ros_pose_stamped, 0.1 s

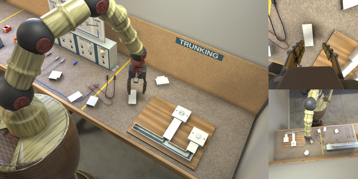R 596 -138 99, 0 -1 -100, 55 -84 1, 67. Base. Camera -166 -656 1176, 53 38 -76, 60 -80 3
pose: {position: {x: 0.5962, y: -0.1377, z: 0.0991}, orientation: {x: 0.958, y: 0.287, z: -0.002, w: 0.006}}
gripper: {position: 0.0673}
base: {forward: 0.0000, left: 0.0000, turn_left: 0.000}

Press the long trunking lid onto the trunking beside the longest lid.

pose: {position: {x: 0.6024, y: -0.1081, z: 0.0793}, orientation: {x: 0.953, y: 0.302, z: 0.004, w: 0.003}}
base: {forward: 0.0000, left: -0.0001, turn_left: 0.000}
